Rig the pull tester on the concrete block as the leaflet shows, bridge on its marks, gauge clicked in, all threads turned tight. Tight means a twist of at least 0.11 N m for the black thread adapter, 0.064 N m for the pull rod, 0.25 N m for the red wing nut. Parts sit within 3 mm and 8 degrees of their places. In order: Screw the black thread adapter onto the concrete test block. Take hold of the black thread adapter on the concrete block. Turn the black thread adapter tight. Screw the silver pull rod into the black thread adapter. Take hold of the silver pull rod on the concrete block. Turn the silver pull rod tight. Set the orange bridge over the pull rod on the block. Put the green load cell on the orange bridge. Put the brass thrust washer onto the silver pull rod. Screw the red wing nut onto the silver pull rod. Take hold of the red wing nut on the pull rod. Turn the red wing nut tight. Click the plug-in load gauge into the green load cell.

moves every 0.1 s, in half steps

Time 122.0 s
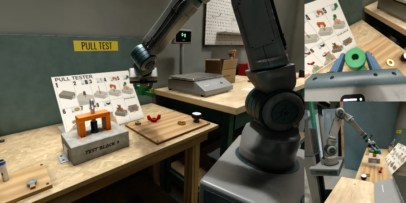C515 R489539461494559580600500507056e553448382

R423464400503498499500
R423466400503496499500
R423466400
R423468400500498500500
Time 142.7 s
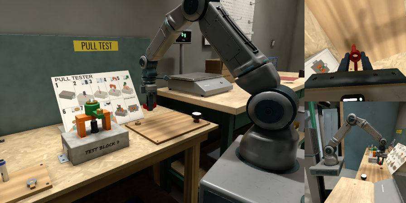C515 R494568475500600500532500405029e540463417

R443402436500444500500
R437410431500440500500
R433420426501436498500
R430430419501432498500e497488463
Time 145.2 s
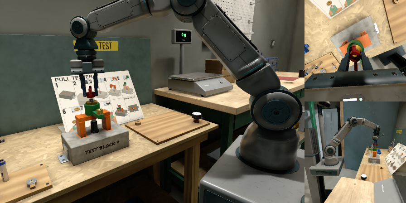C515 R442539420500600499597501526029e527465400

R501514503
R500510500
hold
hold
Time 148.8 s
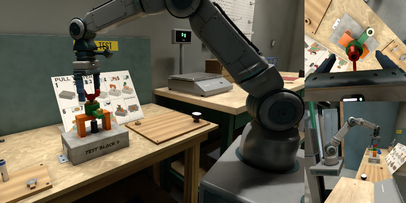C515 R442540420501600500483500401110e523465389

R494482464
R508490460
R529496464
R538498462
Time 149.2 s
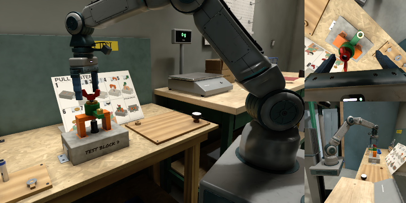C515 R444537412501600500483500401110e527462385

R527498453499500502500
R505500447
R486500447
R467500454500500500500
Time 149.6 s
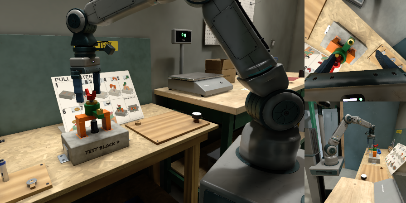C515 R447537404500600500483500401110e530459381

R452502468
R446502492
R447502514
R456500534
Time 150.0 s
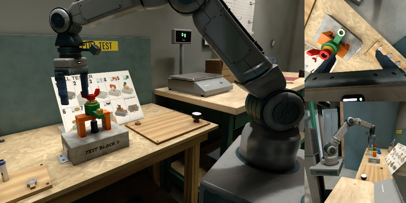C515 R436537399500600500483500402110e522466381

R469500547
R491500556
R512500557
R532500548
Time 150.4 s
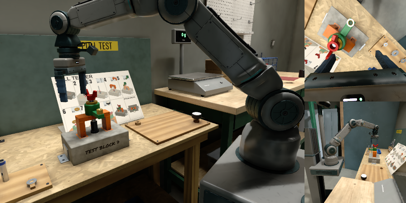C515 R433537408500600500483500401110e518469386

R547500534
R555500513
R557500491
R548500468
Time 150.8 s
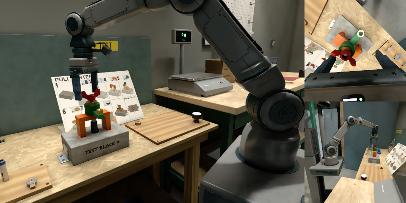C515 R442537413499600500483500401110e527462386

R532500452
R510500445
R490500444
R470500453
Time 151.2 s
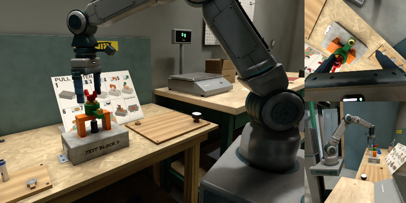C515 R446537403500600500483500401110e531459382

R454500464
R447500486
R445502509
R453502530
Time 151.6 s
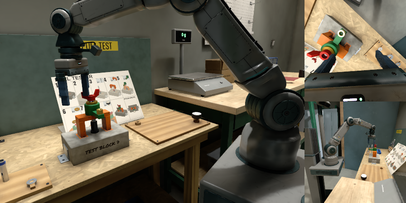C515 R437537399500600500483500401110e522465382

R465500544
R485500554
R507500556
R528500550e515486509
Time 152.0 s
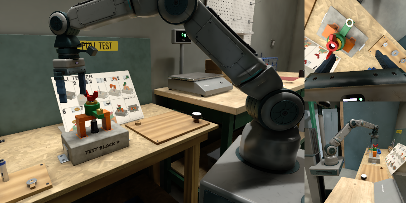C515 R433538408500600500483500401110e518470386

R545500537
R553500517
R559500496
R551500475
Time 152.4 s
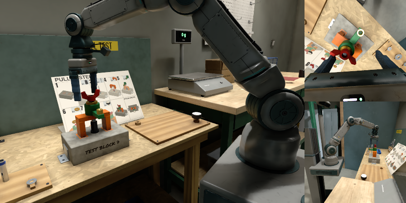C515 R442538413499600500483500401110e526463386

R536500457
R515500446
R495500443
R475500449
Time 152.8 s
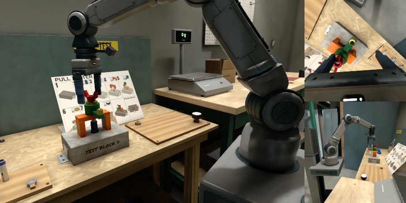C515 R447538405500600500483500401110e531459382

R459500460
R448502482
R444502503
R457500513
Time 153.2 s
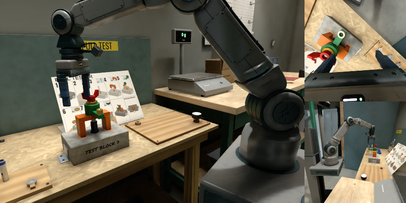C515 R439538398500600500483500401110e523465381

R479500508
hold
hold
R498500503
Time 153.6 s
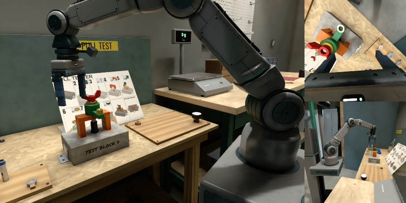C515 R435538400500600500483500401110e520467382

R489500521
R482500541
R491502556
R510500556
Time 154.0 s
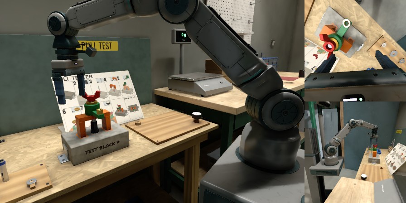C515 R432538405500600500483500401110e518470385

R532500548
R546500536
R555500513
R556500493
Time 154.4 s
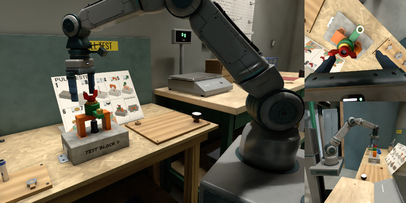C515 R439538413499600500483500401110e524465387

R547500470
R533500454
R512500446
R493500444
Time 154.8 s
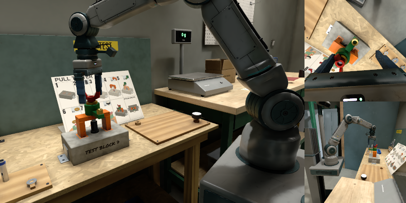C515 R447538406499600500483500401110e531459383

R471500452
R455502463
R446502485
R445502506
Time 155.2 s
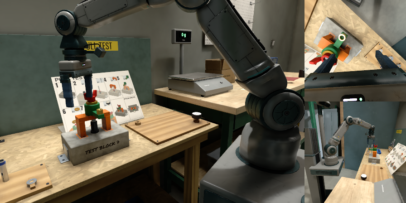C515 R439539398500600500483500401110e525463381

R451500531
R457500546
R456498541
R453496527
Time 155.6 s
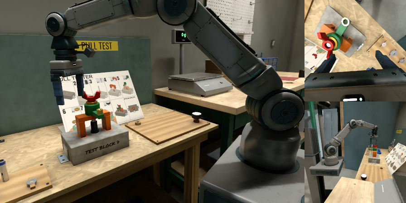C515 R430538405500600500483500401110e516472385

R471496536
R504500559
R552506572
R584514562500500500460e560440506
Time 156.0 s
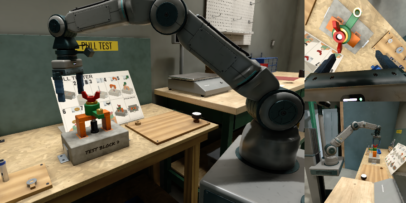C515 R430539416500600500483500401110e515474390

R581520536500500500460
R556522516500500500460
R525518506501500498460
R508506503501500498460
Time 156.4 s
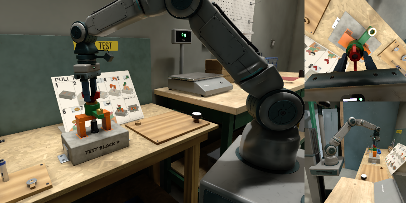C515 R442543421500600500483500401030e523466390

R500500500500500500470
hold
hold
R500500500500546500500
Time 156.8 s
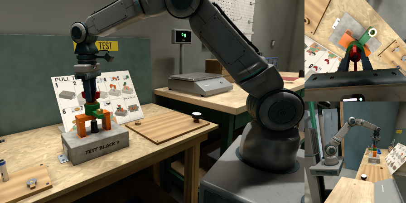C515 R442543421500600500483500401029e523466390

R500500500500592500500
R500500500499616502500
R500500500499618502500
R501500498499618502500
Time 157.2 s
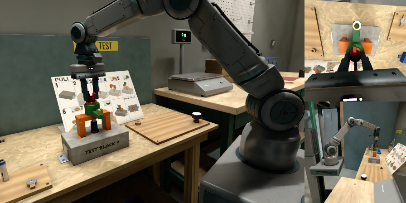C515 R442543421500600500422500437029e522466386

R501500498499618502500
R500500500499618502500
R500500500499616502500
R500500500499608502500
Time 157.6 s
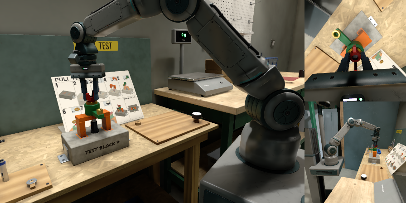C515 R442543421500600500400500505029e520468382

R501500498499598502500e491508473
R501500498499586502500
R503500499499574502500
R502500501499560502500
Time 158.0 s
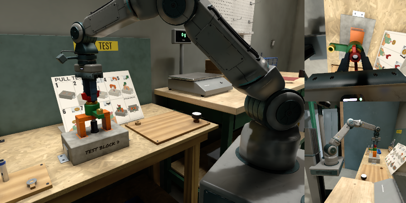C515 R442543421500600500428500569030e518469378

R503500499500548500500
R503500499502530501500
hold
R503500499500506500500
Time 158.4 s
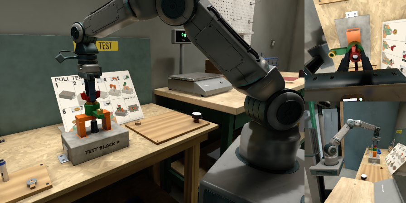C515 R442543421500600500444500583030e517470376

hold
hold
R503500499500502500516
hold
hold
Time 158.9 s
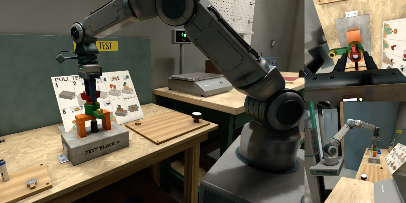C515 R442543421500600500444500583045e517470376

hold
R500494500
R502468501
R509442505500496500527
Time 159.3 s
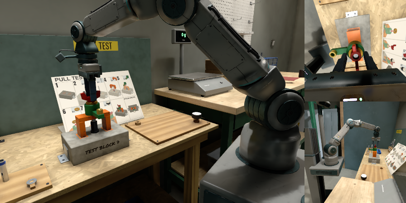C515 R442541421500600500445500583045e518469376

R541438518497478505500
R574456532492454509500
R602478544486430510500
R611496548484414511500
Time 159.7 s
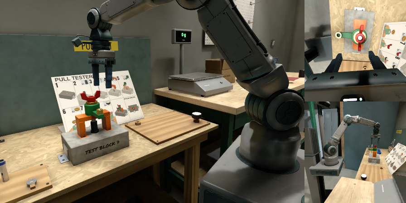C515 R455531426495600494423500564072e530459381

R613512546483406508500
R612518543485404505500
R607524543490400501500
R605530544495398497500
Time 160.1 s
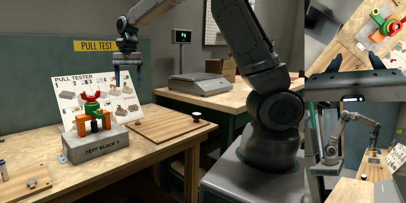C515 R475534434497598482401499511072e543453390

R602534544499398497500
R598534547503398499500
R596532546499398497500
R596532543495400492500e515496509
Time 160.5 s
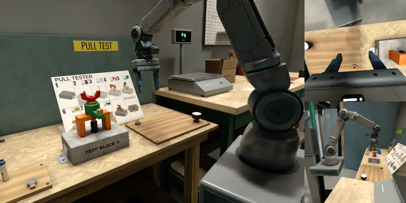C515 R496540443510598484418500442072e549451394

R596532543493402484500
R594530542490406478500
R591528542491412466500
R587528542494418456500
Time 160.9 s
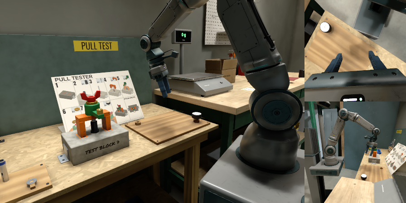C515 R518547453534594494480500402072e549452396

R581530541500422451500
R579530544506424452500
R580538549513422456500
R582546553517420461500
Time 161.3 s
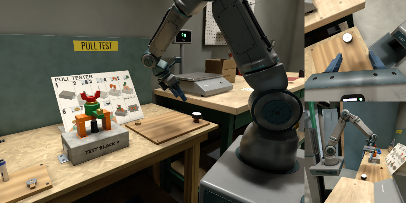C515 R535554462559578522535500406072e545453396

R581558555518418471500
R575566554517420480500e482504484
R561560542512436488500e470512488
R543546526509456494500
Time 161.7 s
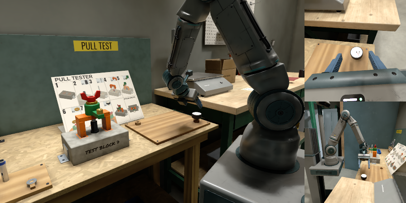C515 R550565472550565557575500434072e542454394

R522526514504478498500
R510510504502492501500
hold
hold
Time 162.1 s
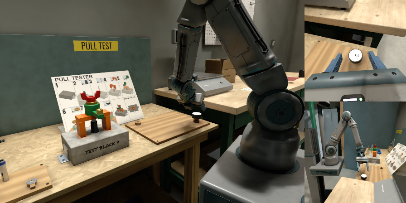C515 R554570474543563565584500445072e539456394

R505526510500500500500
R512552522
R515562528
R513552525
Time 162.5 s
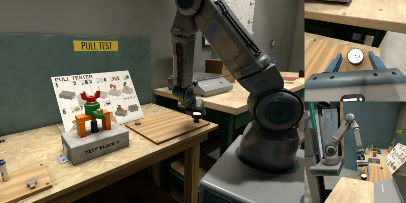C515 R556578478543563565584500445072e531462399

R509532512
hold
R500500500
R500498500500500500460
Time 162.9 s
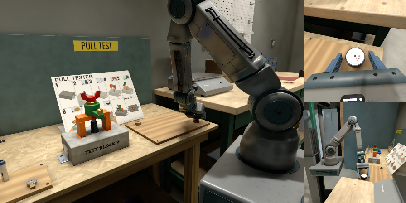C515 R558582479543563565584500445072e527466402

R500500500500500500460
R500500500500500500460
R500500500500500500490
R500500500500500500490
R500500500500500500490
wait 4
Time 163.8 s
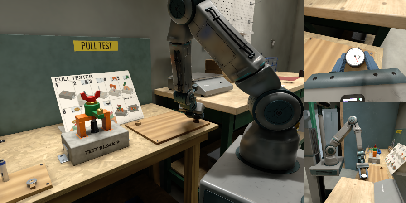C515 R557582479543563565584500445048e527466402

R502474501
R498448499
R488436488
R473438476
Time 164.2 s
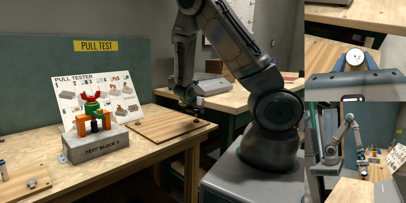C515 R557575479542563565584500445048e535459398

R449436461
R432436446
R420436436
R416438434
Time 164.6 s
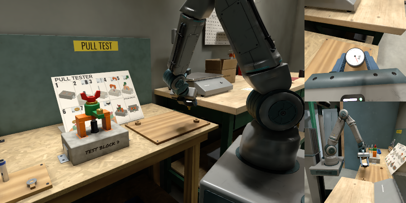C515 R544561469542563565584500445048e547451388

R414440433
R413446432
R409454430
R408462429
